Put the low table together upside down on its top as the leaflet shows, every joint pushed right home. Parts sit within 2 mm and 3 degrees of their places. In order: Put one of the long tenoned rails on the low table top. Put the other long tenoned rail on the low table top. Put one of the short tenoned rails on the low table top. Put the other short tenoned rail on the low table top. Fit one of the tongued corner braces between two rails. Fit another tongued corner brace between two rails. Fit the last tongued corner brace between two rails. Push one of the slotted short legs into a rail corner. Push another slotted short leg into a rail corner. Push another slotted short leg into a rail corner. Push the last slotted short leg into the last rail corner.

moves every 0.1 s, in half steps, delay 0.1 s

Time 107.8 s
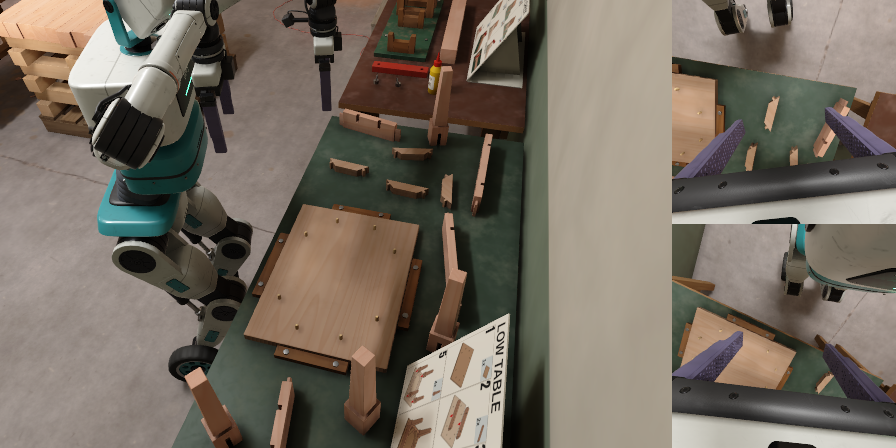C547 R434666474500600500497500600128e418613402 L487690544500600500497500600128e447632606

hold
R500494500 L500496500
R500482500e500482500 L500482500e500482500
R500466500e500464500 L500464500e500464500
R500454500e500456500 L500452500e500454500
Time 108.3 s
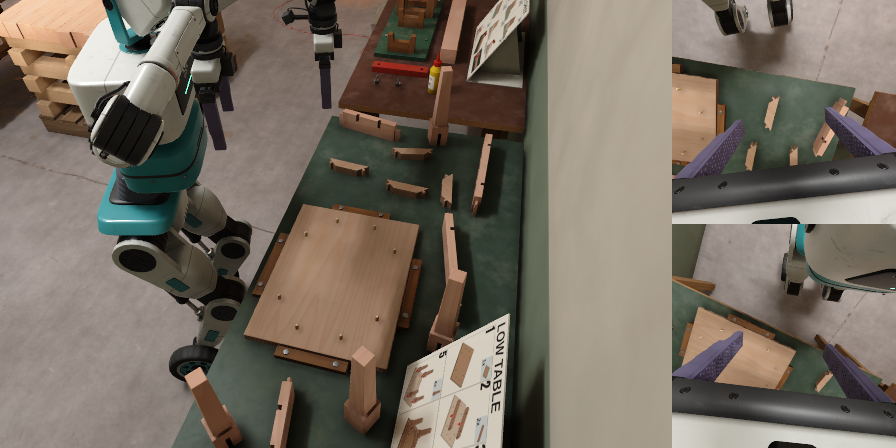C547 R434662474500600500498500600128e418609402 L487686544500600500497500600128e447628606

R500450500e500456502 L500450500e500454498
R500454500e500458502 L500454500e500456498
R500460500e500460500 L500460500e500460500
R500460500e500460500 L500460500e500460500
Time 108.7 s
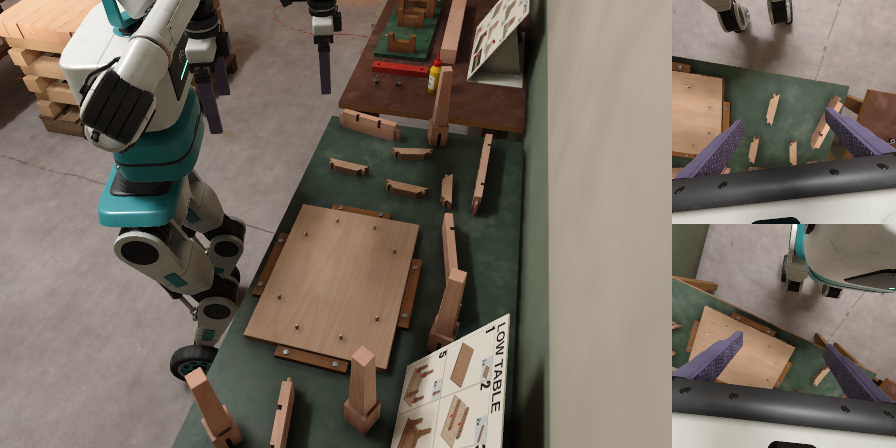C547 R434651474500600500497500600128e418600402 L487674544500600500497500600128e447619606

R500460500e500460500 L500460500e500460500
R500470500e500462498 L500470500e502464502
R500486500e500476498 L500486500e502480502
Le500494502
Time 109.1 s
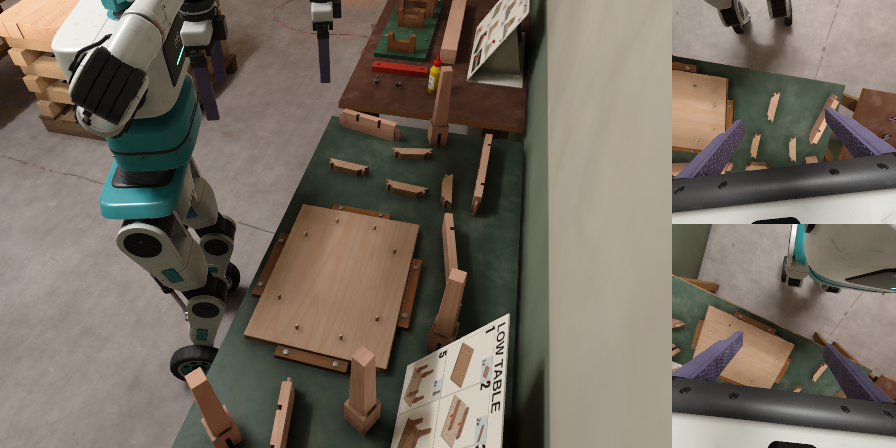C547 R434645474500600500497500600128e418592402 L487669544500600500497500600128e447612606

L500502500
hold
hold
hold
B502500495
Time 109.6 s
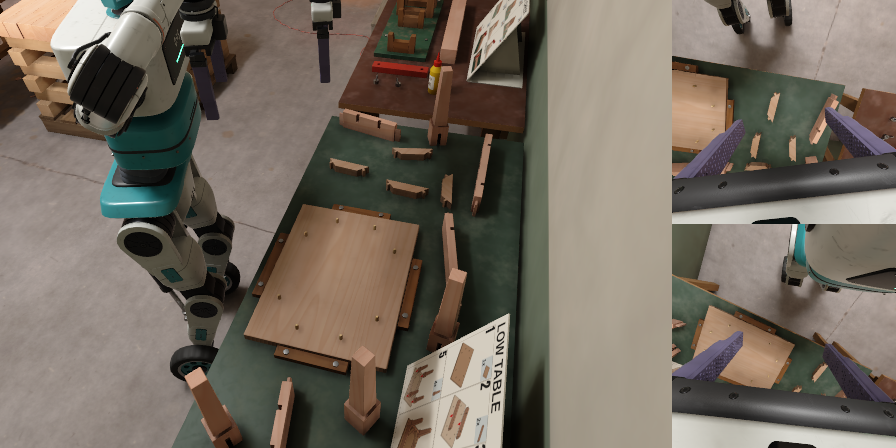C547 R434646474500600500498500600128e418593402 L487669544500600500497500600128e447612606

B504500486
B508500475
R500500498 B511500464
L502500498 B515499454
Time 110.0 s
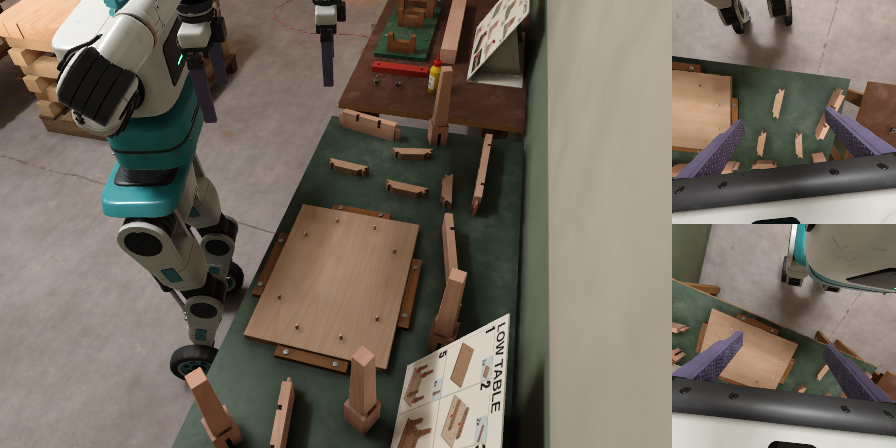C547 R434646470500600500505500600128e413593399 L492669535500600500504500600128e456612601

B517499445
L500500496 B520499438
B521499432
B523498428
